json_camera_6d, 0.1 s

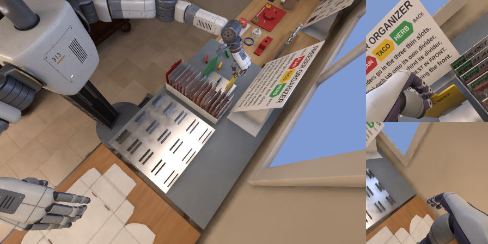R -288 172 404, -1 35 94, 93 35 -12, 96, tips 15 -12 123, 21 106 124, 4 106 125, -13 107 122, -28 104 102. L 277 -250 881, -1 35 94, -76 -61 22, 0, tips 15 -39 124, 24 -52 125, 6 -52 125, -10 -42 56, -22 -42 51. Base. Camera 906, 1 -35 -94
{"right": {"position": [-0.288, 0.172, 0.404], "rotation": [0.369, -0.870, 0.326, 0.929, 0.348, -0.122], "gripper": 0.096, "thumb": [0.015, -0.012, 0.123], "index": [0.021, 0.106, 0.124], "middle": [0.004, 0.106, 0.125], "ring": [-0.013, 0.107, 0.122], "little": [-0.028, 0.104, 0.102]}, "left": {"position": [0.277, -0.250, 0.881], "rotation": [-0.647, 0.713, -0.271, -0.763, -0.608, 0.220], "gripper": 0.000, "thumb": [0.015, -0.039, 0.124], "index": [0.024, -0.052, 0.125], "middle": [0.006, -0.052, 0.125], "ring": [-0.010, -0.042, 0.056], "little": [-0.022, -0.042, 0.051]}, "base": [0.000, 0.000, 0.000]}

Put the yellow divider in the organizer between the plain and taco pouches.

{"right": {"position": [-0.288, 0.172, 0.404], "rotation": [0.369, -0.870, 0.327, 0.929, 0.348, -0.122], "gripper": 0.096, "thumb": [0.015, -0.012, 0.123], "index": [0.021, 0.106, 0.124], "middle": [0.004, 0.106, 0.125], "ring": [-0.013, 0.107, 0.122], "little": [-0.028, 0.104, 0.102]}, "left": {"position": [0.278, -0.258, 0.858], "rotation": [-0.647, 0.713, -0.270, -0.763, -0.605, 0.228], "gripper": 0.000, "thumb": [0.022, -0.081, 0.098], "index": [0.018, -0.029, 0.113], "middle": [0.004, -0.031, 0.111], "ring": [-0.011, -0.042, 0.057], "little": [-0.022, -0.042, 0.051]}, "base": [0.000, 0.000, 0.000]}
